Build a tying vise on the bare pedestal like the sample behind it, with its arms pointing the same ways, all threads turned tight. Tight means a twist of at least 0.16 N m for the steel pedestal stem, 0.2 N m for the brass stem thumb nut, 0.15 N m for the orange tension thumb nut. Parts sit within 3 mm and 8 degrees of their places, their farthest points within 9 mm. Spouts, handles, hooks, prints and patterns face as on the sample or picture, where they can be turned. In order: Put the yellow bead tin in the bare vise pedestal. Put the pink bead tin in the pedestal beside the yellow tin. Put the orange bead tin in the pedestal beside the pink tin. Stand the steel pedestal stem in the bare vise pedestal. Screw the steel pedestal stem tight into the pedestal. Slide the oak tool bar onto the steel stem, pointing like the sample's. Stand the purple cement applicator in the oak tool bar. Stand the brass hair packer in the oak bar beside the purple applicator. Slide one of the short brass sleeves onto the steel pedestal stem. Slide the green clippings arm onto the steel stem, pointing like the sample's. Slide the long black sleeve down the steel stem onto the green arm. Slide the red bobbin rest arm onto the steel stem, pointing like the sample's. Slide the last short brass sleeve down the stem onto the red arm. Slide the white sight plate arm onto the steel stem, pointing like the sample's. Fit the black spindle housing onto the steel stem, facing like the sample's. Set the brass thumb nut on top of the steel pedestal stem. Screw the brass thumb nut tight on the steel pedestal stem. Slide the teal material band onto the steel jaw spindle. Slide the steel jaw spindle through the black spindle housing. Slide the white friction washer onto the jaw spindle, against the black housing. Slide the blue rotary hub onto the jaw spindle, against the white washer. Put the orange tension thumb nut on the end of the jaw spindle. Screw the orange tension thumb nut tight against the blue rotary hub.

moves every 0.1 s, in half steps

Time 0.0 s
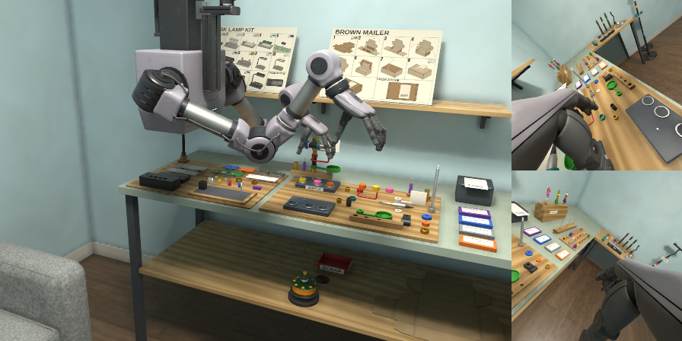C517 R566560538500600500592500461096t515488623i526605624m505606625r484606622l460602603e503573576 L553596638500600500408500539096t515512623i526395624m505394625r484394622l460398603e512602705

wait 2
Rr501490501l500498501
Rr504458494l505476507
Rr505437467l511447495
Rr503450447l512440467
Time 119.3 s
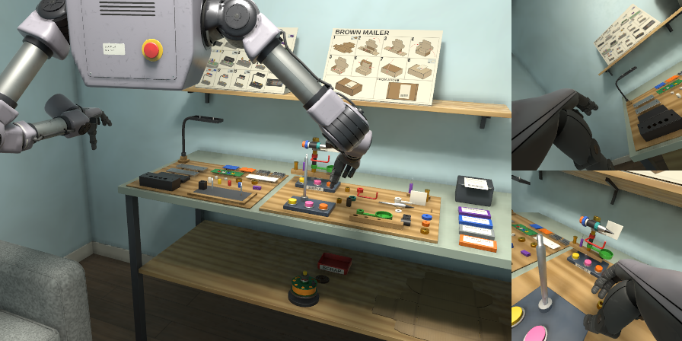C517 R568614610471595510527498596036t515522624i523573625m505573625r489540566l473538560e551545510 L369578620508586550486550415096t515512623i526395624m505394625r484394622l460398603e341550496

B500500432
B501500431
B501500436
B501500449
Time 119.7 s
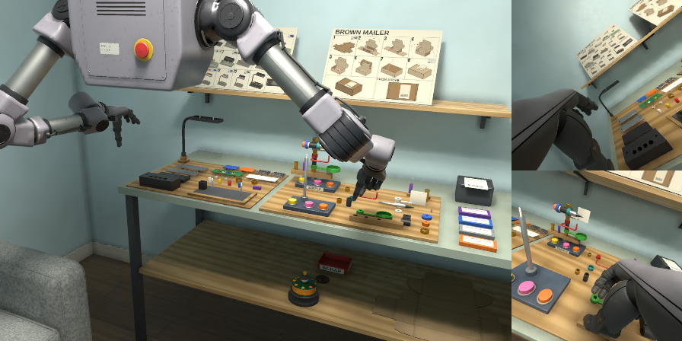C517 R583614582473595516545498589036t515522624i523573625m505573625r489540566l473538560e546545488 L389578631517586547470550419096t515512623i526395624m505394625r484394622l460398603e338550514

B500500462
B500500479
hold
hold
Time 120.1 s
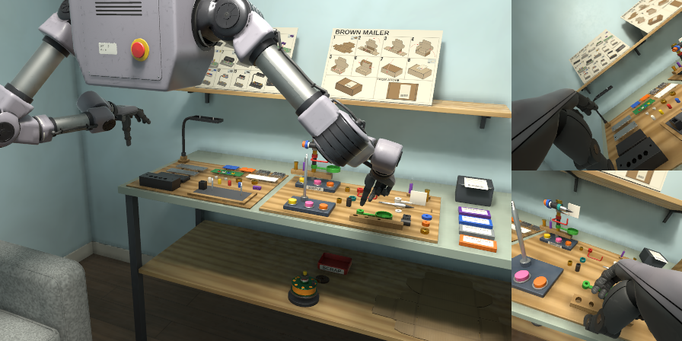C517 R585614574474595517550498587036t515522624i523573625m505573625r489540566l473538560e543545479 L395578633520586546466550421096t515512623i526395624m505394625r484394622l460398603e337550521

hold
hold
hold
R522510503498496500500
R546522505498492500500
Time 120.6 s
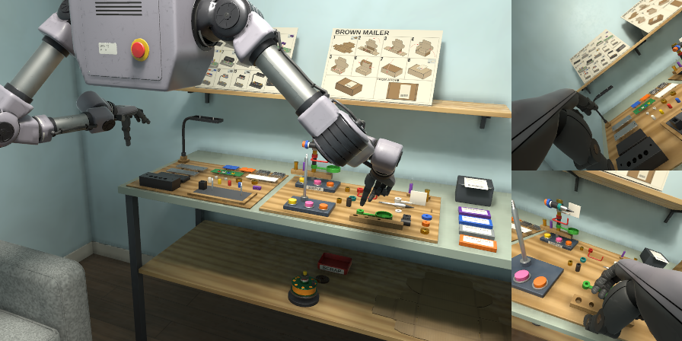C517 R587615574474595516549499587036t515522624i523573625m505573625r489540566l473538560e544545481 L394578633519586546466550421096t515512623i526395624m505394625r484394622l460398603e337550521

R566534507498488500500
R572542506498486500500
R559540509498488500500
R540532506498492498500
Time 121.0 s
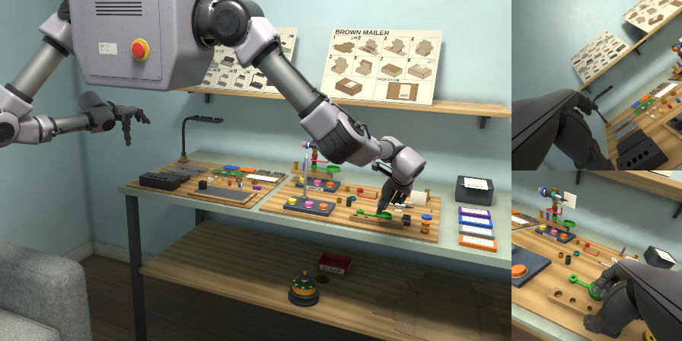C517 R600623576472595513541500591036t515522624i523573625m505573625r489540566l473538560e547549498 L394578633519586546466550421096t515512623i526395624m505394625r484394622l460398603e337550521

R520520501498496498500
R506508499
hold
hold
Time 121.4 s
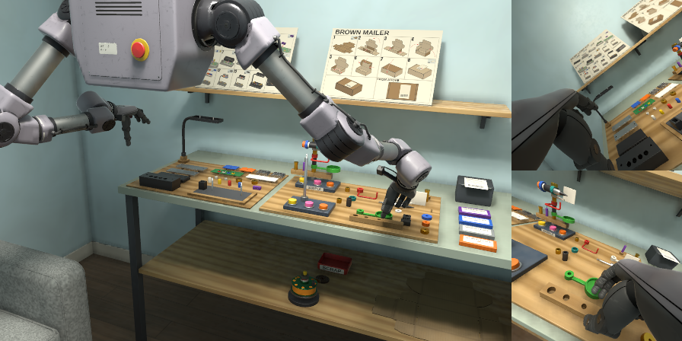C517 R602625576473596512539500592036t515522624i523573625m505573625r489540566l473538560e547549503 L394578633520586546466550421096t515512623i526395624m505394625r484394622l460398603e337550521

hold
hold
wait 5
R498512500
R496522499
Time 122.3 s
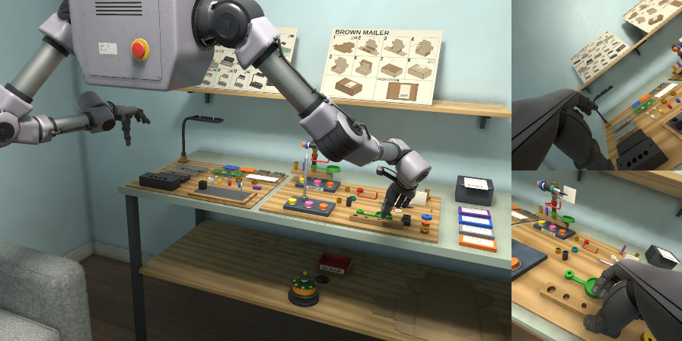C517 R602626576473596512539500592036t515522624i523573625m505573625r489540566l473538560e547550503 L394578633520586546466550421096t515512623i526395624m505394625r484394622l460398603e337550521

R496526501
R498522502
R500520500
R500518498
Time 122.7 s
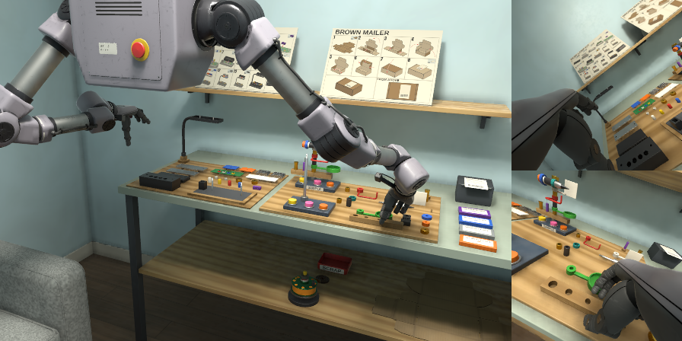C517 R602631576473596512539500592036t515522624i523573625m505573625r489540566l473538560e546551507 L394578633519586546466550421096t515512623i526395624m505394625r484394622l460398603e337550521

R500510500
hold
hold
hold
Rt500504500i500496500m500497500
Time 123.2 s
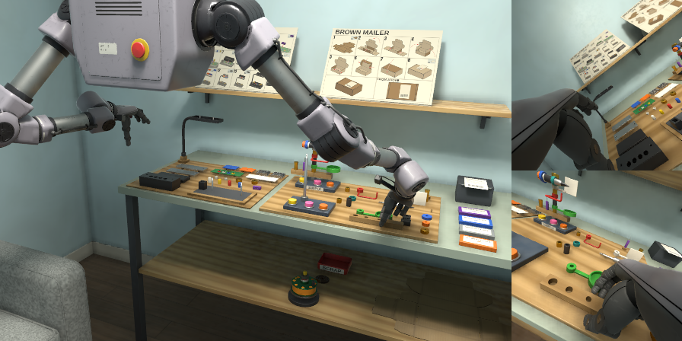C517 R602632576473596512539500592036t515522624i523572625m505573625r489540566l473538560e546551508 L394578633520586546466550421096t515512623i526395624m505394625r484394622l460398603e337550521

Rt500505500i500495500m500495500
Rt500505500i500495500
R500500500500498500500t500504500i499494500m500495500
Rt500504500i499494500m500495500
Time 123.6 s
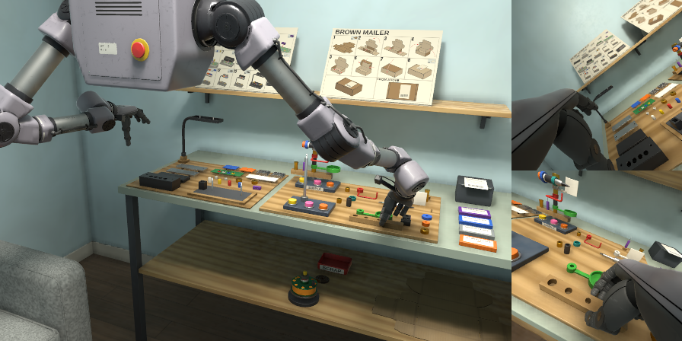C517 R602632576473596511538500592024t515527624i522566626m505567625r489540566l473538560e546551509 L394578633520586546466550421096t515512623i526395624m505394625r484394622l460398603e337550521

Rt500504500i500499500m500495500
Rt500501500i500498500m500499500
Rt501507498i500495499m500498499l500500499
Rt501514496i499491498m500495498r500500497l500500497
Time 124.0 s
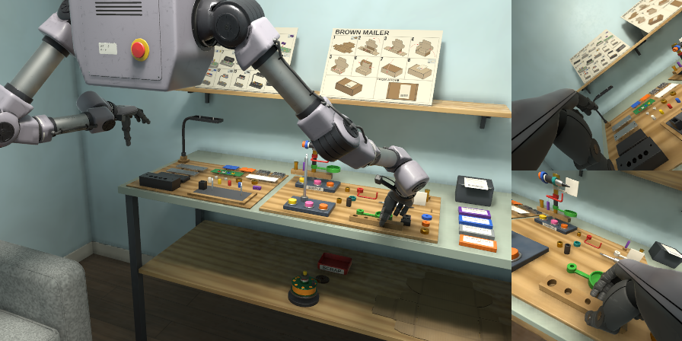C517 R602632576473596511538500592022t515527625i522565626m505565625r489540566l473538559e546551509 L394578633520586546466550421096t515512623i526395624m505394625r484394622l460398603e337550521

Rt502518495i499490497m500492497
Rr500500497l500500497
Rt502518495i499489497m500492497r500500497l500500498
Rl500500498
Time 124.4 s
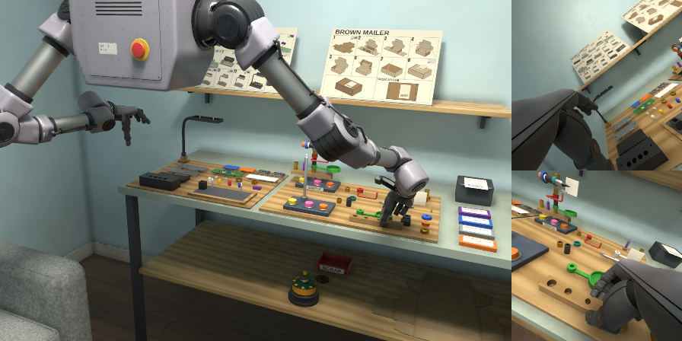C517 R602632576473596511538500592021t515528624i522564626m505564625r489540561l473538555e546551509 L394578633520586546466550421096t515512623i526395624m505394625r484394622l460398603e337550521

Rr500500497l500500498
hold
R500492500r500501497l500501498
R500478500
R495462491
